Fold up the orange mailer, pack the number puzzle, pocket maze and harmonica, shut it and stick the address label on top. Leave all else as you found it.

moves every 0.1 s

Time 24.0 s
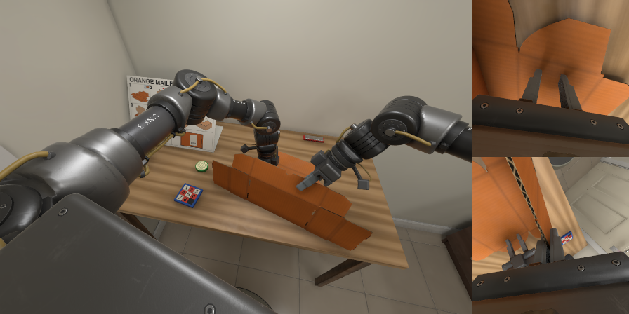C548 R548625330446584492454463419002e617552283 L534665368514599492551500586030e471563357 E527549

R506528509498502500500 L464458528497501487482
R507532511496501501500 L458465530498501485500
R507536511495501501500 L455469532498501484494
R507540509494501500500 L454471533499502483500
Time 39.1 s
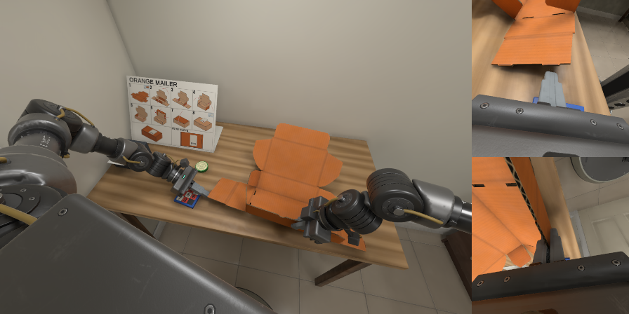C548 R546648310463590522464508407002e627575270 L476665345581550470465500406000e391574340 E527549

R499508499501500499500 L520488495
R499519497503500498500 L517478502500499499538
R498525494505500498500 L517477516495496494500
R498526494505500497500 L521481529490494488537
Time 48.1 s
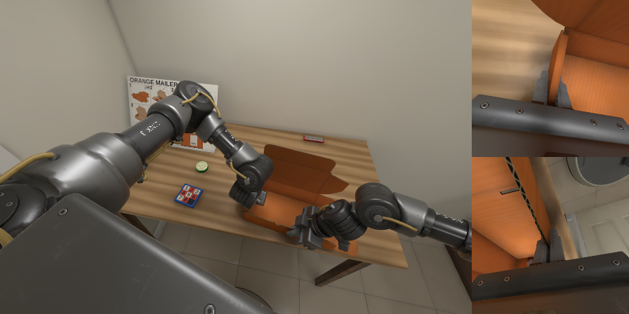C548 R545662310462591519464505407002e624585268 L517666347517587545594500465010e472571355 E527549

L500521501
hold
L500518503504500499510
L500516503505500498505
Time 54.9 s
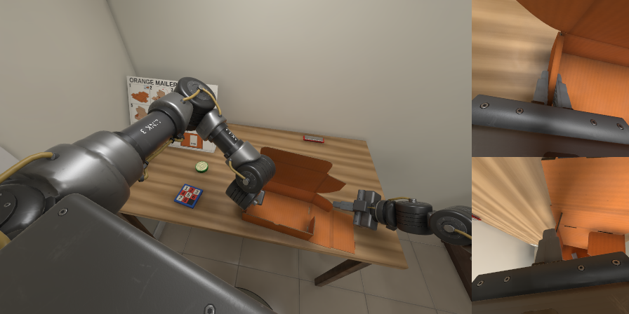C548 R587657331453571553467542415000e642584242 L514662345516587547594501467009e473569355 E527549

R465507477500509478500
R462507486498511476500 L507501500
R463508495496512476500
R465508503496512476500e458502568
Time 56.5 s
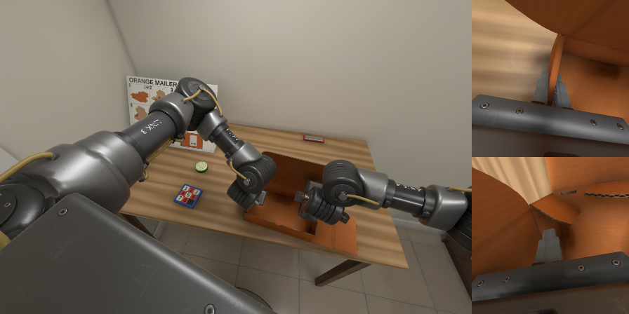C549 R560649336514581557472558424000e609578283 L516662344517587547594500466009e473569354 E527549

R505467505505499499500e504470507
R508474514504499499500 Le502497500
R511484521503500500500
R512494527
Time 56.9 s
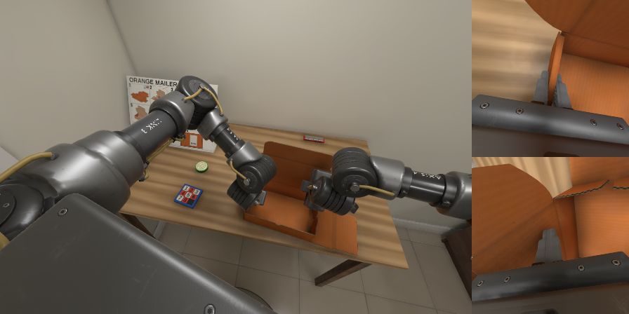C549 R563641340514578561473562426000e611569284 L516662344517587547594500466009e474568354 E527549

R509500522
R505501513
R502499492500496500500
R502497467499489500500
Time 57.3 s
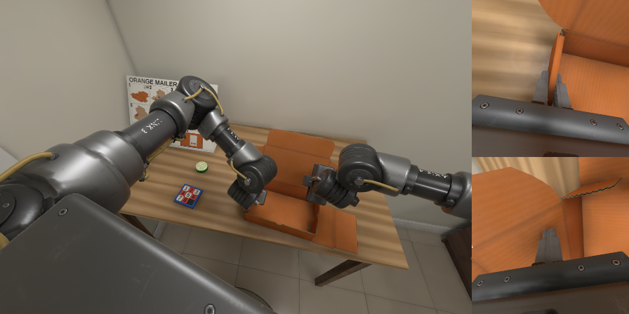C549 R566640343511578561475562425000e614569282 L516662344517587547594500466009e474568354 E527549

R508499452498480501500
R518502453497472503500
R527505458496467503500
R534506462500463501500
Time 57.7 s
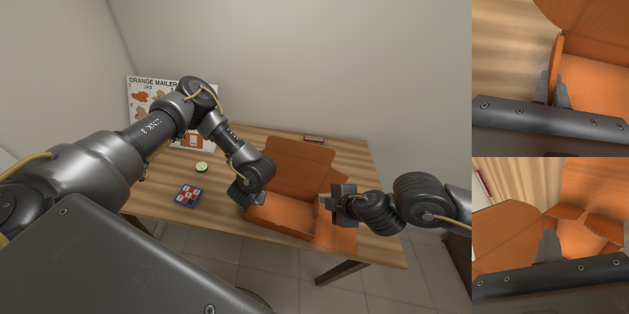C548 R573641326487581557503558418000e634570262 L515662344517587547594500465009e473568354 E527549

R539509464506462498500e548506413
R546513465512463495500
R551516468518465492500
R555519470523465489500
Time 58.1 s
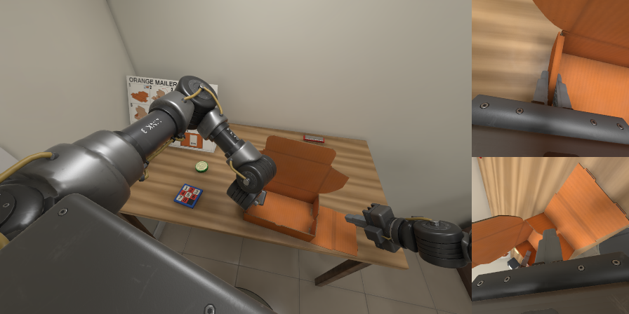C549 R591646313466574558545567441000e649573229 L516662344517587547594500465009e474568354 E527549

R557520471526466488500
R549517474522471490500
R528509484513484494500
R508502495505494498500
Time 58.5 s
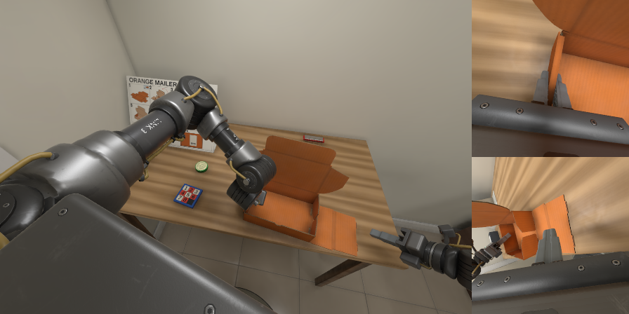C548 R606652305454563562566571476000e652574210 L515662344517587547594500465009e473568354 E527549

R499500501
hold
R500502500
R503511500 L499501500499500497500
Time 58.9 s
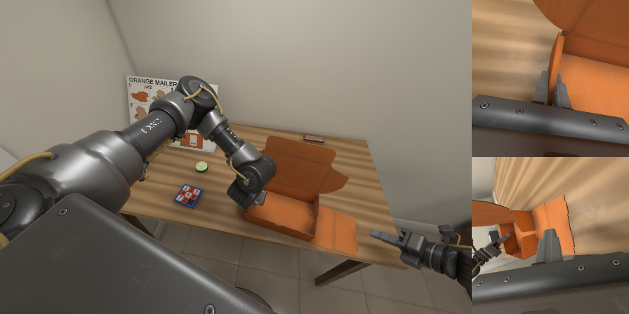C549 R606652305454563562566571477000e652574210 L516662344517587547594500465009e474568354 E527549

R505522501e497508509 L498500500498500494500
R506530502500499500500 L497501501497500491500
R505530503 L496500501497500491500
R498523503 L497500502498500494500
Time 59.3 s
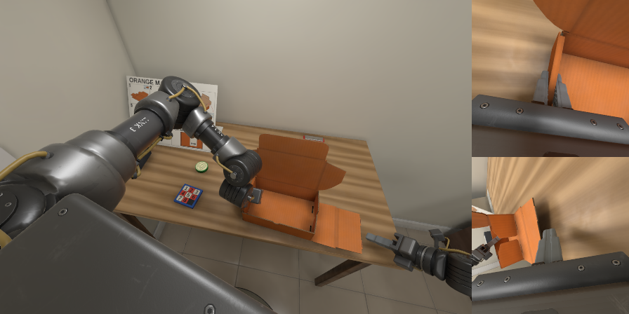C549 R609663306454563562567571477000e650579213 L515662344527586543593489466009e463569357 E527549

R489515505 L499500501499500497500
R482507507500500500500
R478502508 L500500500500500500500
R480489507 L501501499501500503500
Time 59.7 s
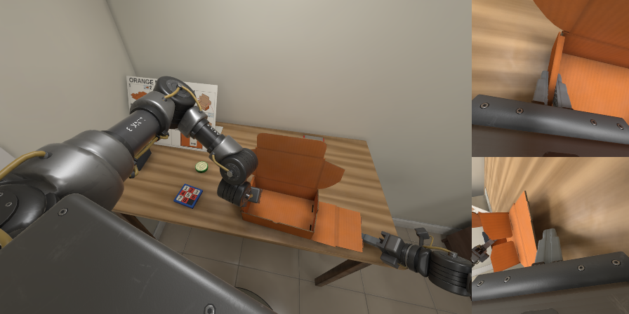C549 R601666308453563562566571477000e648583217 L514662345527586543593488466009e460570357 E527549

R483475506500500500516 L502501499502500506500
R487465505 L503501498503500508500
R485464505500500500540 L503501499503500509500
R481468507500500500540 L502501499
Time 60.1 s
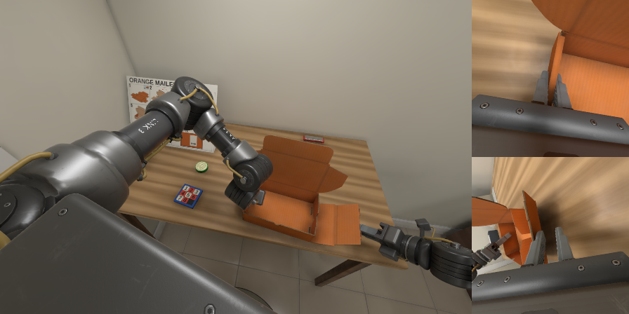C548 R596655310454563562566571477019e650579217 L515662344519587546594498465009e471569355 E527549

R475473509500500500540 L501500500501500503500
R469480511500500500527e499495518
R466485512500499500514
R465490513
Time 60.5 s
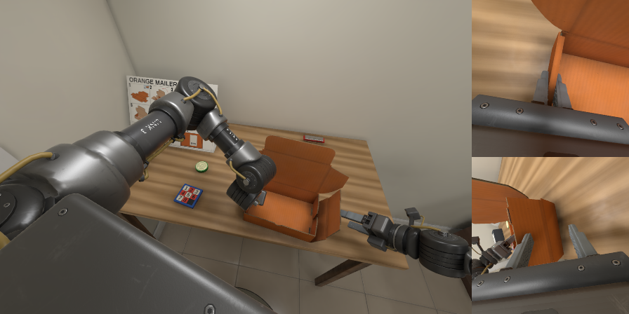C549 R584645315454563562567571477062e650576223 L516662344517587547594500465009e473568354 E527549

R465494513500500500504
R465500512
R465506512499500499504
R469515512500501497500
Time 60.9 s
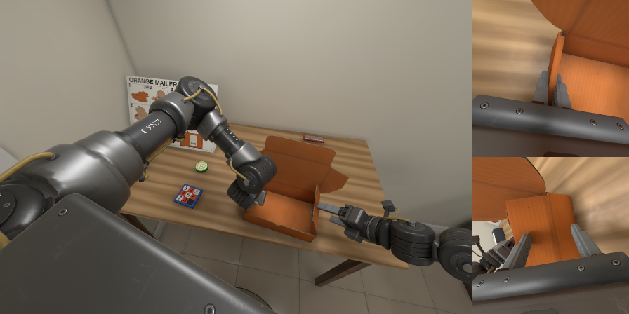C549 R572646319454564562567570477069e646580234 L516662344517587547594500465009e473568354 E527549

R475522513502504494495
R483524512502504488500
R491520511499504483490e482506533
R497515508496502480500
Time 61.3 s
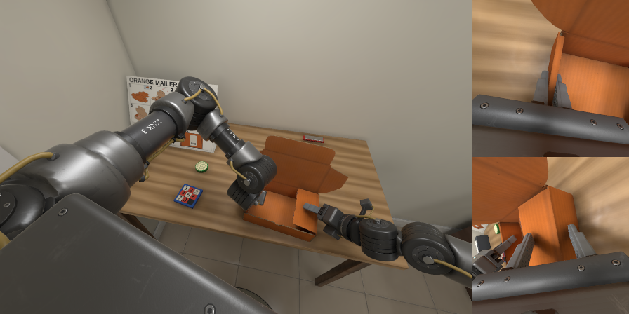C548 R565653324466569564575561474059e639587244 L515662345517587547594501466009e474569354 E527549

R498512506494501479496
R500510505492500479500
R500509505492500479493
R502508504492500479500
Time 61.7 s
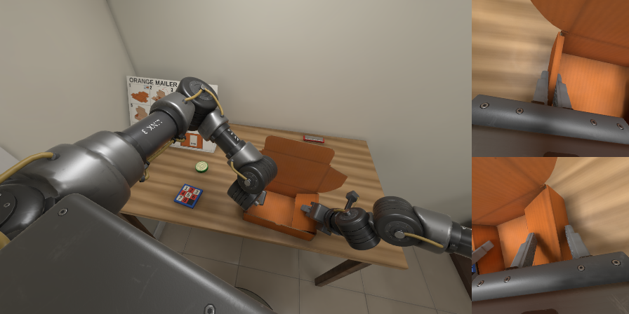C548 R565657325488581557588535469049e631582261 L515662345516587547594501466009e474569354 E527549

R502507504493500479490
R505509505493500479500
R505511506493500480490
R506514506495500486490e468499525
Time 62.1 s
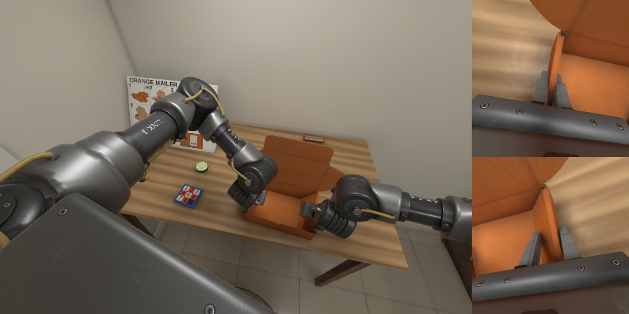C548 R567660327514586548595503468031e616577278 L515662345515587548594501467009e475569354 E527549

R503517504498500494490e485505509
R503514501
R502511500500501501490
R504509499499501500490
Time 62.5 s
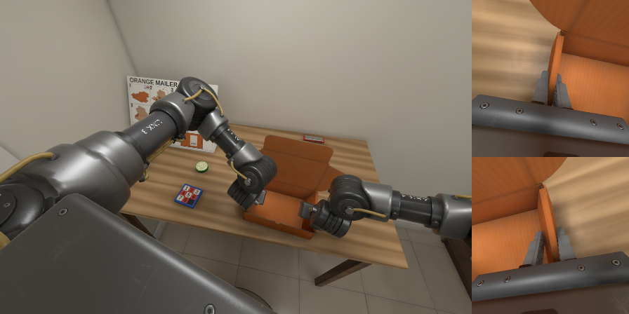C548 R568662328515586549595502468022e613578281 L515662345515587548594501467009e474569354 E527549

R506508498498501500490
R507506498498501499490
R508504497498501499490
R507502498498501498491
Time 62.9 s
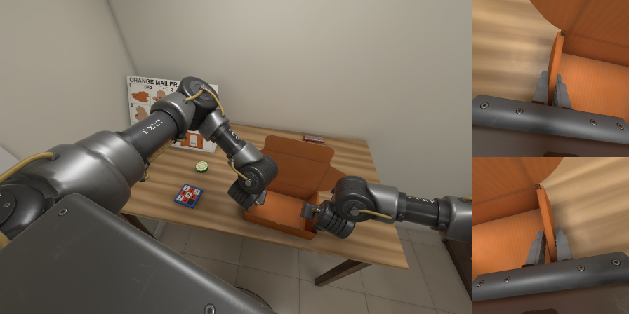C548 R569662327514586549594503467016e615577279 L515662345516587548594501467009e475568354 E527549

R505500499498500498491
R503499500499500498492
R501498500499500498494
R500498501499501499495
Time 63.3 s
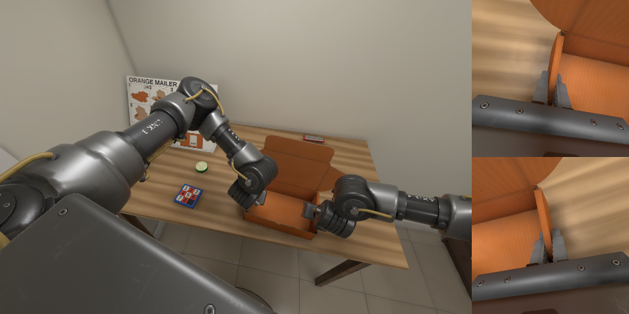C549 R570661326516586548595500468008e615577279 L515662345516587547594501467009e474568354 E527549

hold
hold
R500504501500500501506
R501509501
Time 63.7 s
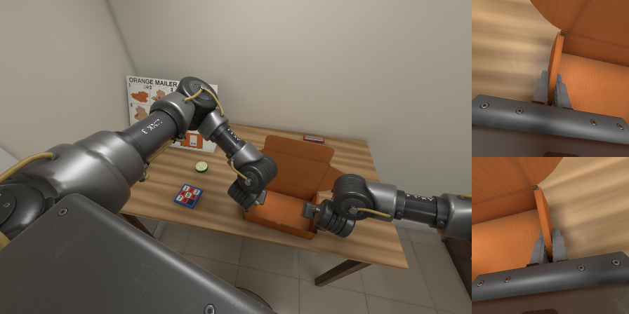C549 R570662327516586548595500468009e614577279 L515662345516587547594501467009e474568354 E527549

R501513501
R501517501500501500500
R501520501
R501522500
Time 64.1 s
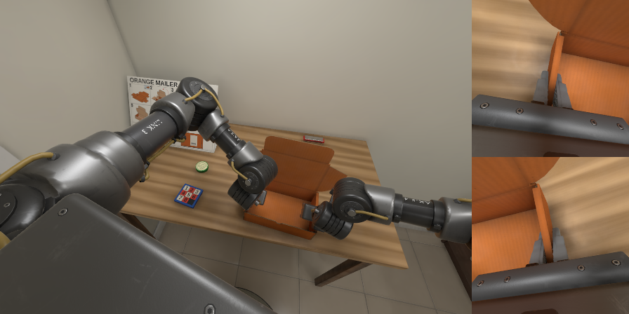C548 R570665328517586549595500468010e615579279 L515662345516587548594501467009e475569354 E527549

R501521499
R501521499499501501506
R501522500 L502501499
R501522500
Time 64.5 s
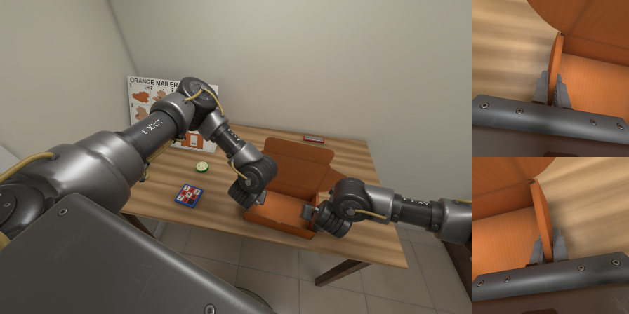C548 R570667328515588545595500468010e615580279 L516662346516587548594501467009e475569355 E527549

R501522501
R502520501504502499510
R502518502505502499505
R502513503
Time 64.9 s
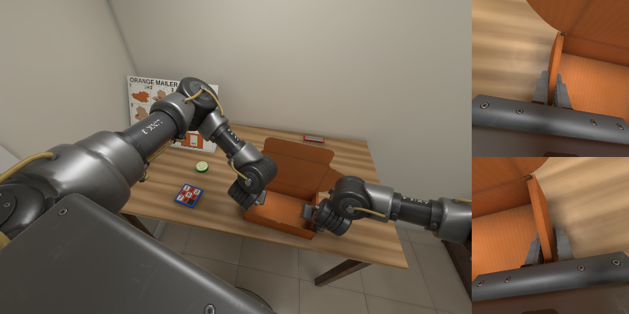C548 R570667327514590542595500468019e615580279 L516662345516587548594501467009e475569355 E527549

R502500503507501498500
R502484502507501498507
R500469496e501482506
R497459490505501498500e496467514
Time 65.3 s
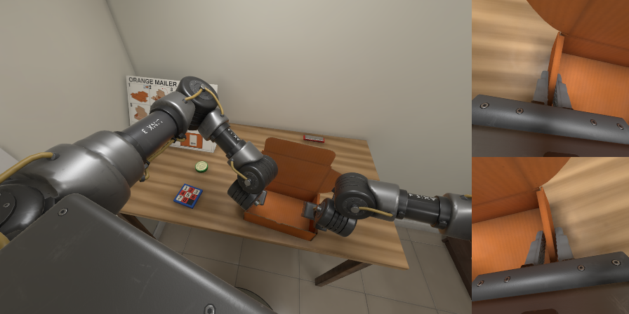C549 R569659325515588546595501468021e614577279 L515662344516587547594501466009e474568354 E527549

R494458485e490454520
R495461486e486449520
R498475490e489463513
R500489495e494483506
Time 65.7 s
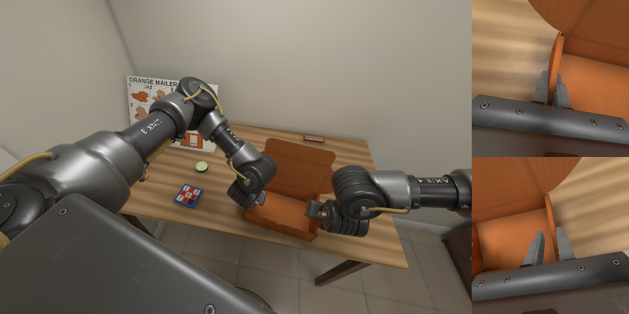C549 R568647321516586548595501467021e612560286 L516662344517587547594500465009e474569354 E527549

hold
hold
hold
R507490499495511515505e529486481
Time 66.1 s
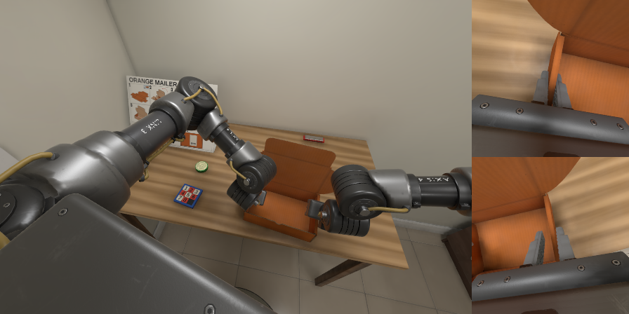C549 R567647320516587547594501467021e611559286 L516662344517587547594500465009e474568354 E527549

R513478498491521530510e557483458
R518467499489526539500
R517468498490525539511
R516467500490525538500
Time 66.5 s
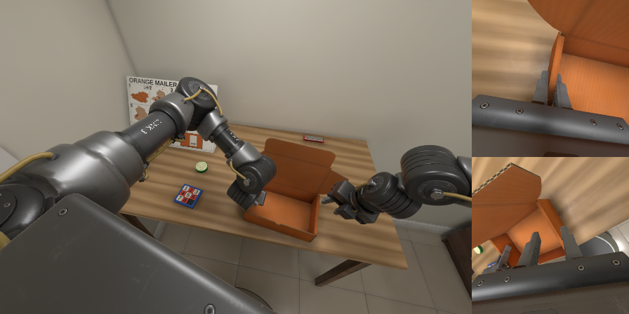C548 R573635320484593535568535436035e631554268 L515662345517587547594500465009e473569354 E527549

R515467502490525537504
R512467504490523536500
R512466506489523534504
R507464513486523529500
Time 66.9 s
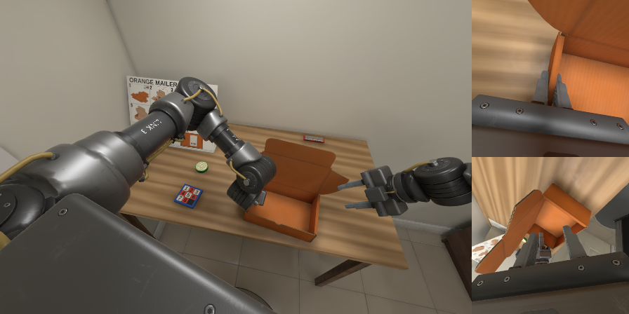C548 R579622321453582532523546414043e644556250 L515662344517587547594500465009e473569354 E527549

R501462520481523524503
R494460527478523520500
R491460529476522518503e486484526
R490464528477521518500e486487525
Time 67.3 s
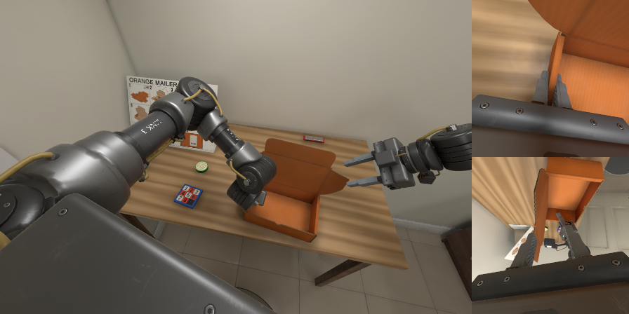C549 R577607331440576525485520403049e642552254 L516662344517587547594500465009e474569354 E527549

R490469527479519517491
R486485522486514512500
R481501519492508506481
R477517515
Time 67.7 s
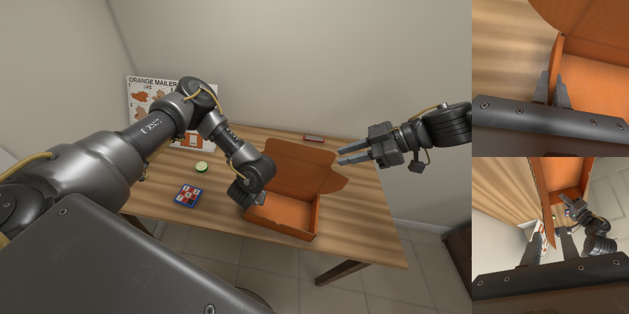C548 R571602340433571523467499406030e636551263 L515662344517587547594500465009e473568354 E527549

R476523513499501501470
R483518507
hold
hold
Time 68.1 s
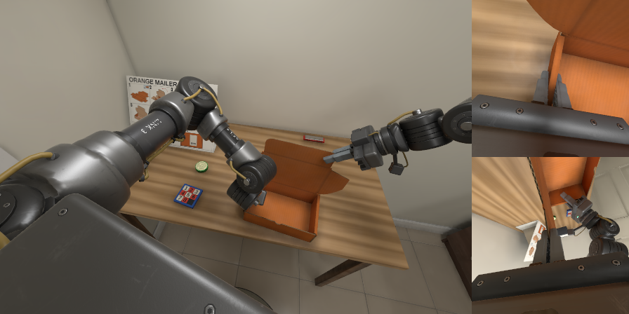C549 R566607343433571523466498406002e633555267 L516662344517587547594500465009e474568354 E527549

R500501500502500499500
R501501503509500497500
R503502507518500493500
R504505510528500490500
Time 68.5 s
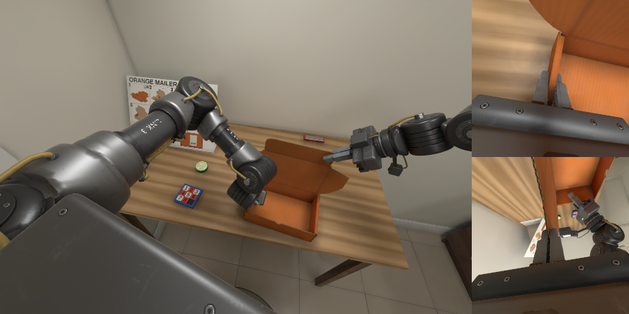C548 R566608344437570534467515407002e635557265 L516662344517587547594500466009e474568354 E527549

R505508512534500488500
R505513514537500487500e514529473
R505517515538500487500e510535474
R504521516538500487500
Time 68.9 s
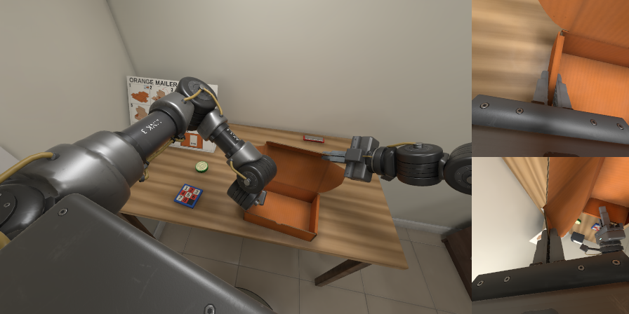C548 R568611350448555566474563427002e640567255 L516662345517587547594500466009e473569354 E527549

R504524515537500488500
R504527515536500488500
R504529514534500489500
R504529512531500489500
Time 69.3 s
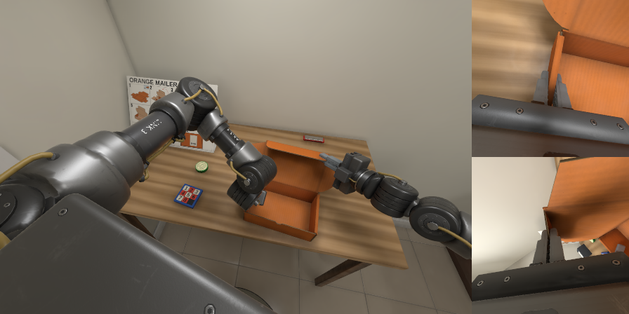C548 R570620356455524586488594467002e638588246 L516662345517587547594500466009e474569354 E527549

R503528510528500490500e479544493
R501524505527500491500e478538496
R500518501524500492500
R499512498516500494500
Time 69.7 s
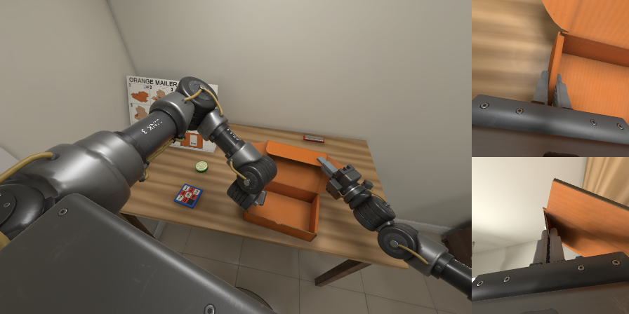C548 R571626358457498590500600503002e630603244 L515662344517587547594500466009e474569354 E527549

hold
hold
R498504497497500501500
R497497493490500503500
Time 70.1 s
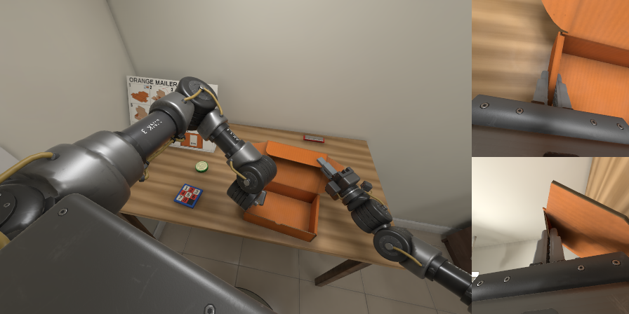C548 R571626358458496590501600505002e628605244 L515662344517587547594501465009e474569354 E527549

R495489488482499506500
R492482480479499507500
R489479474480498507500
R487480467484498505500
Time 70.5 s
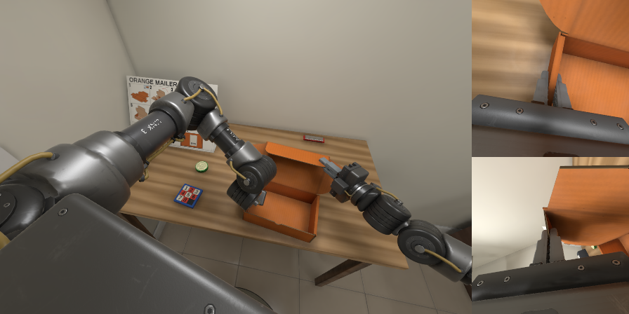C548 R569618350458516589492597479002e636596240 L515662344517587547594500465009e474569354 E527549

R487483466489498504500
R491491476494498502500
hold
R498501498
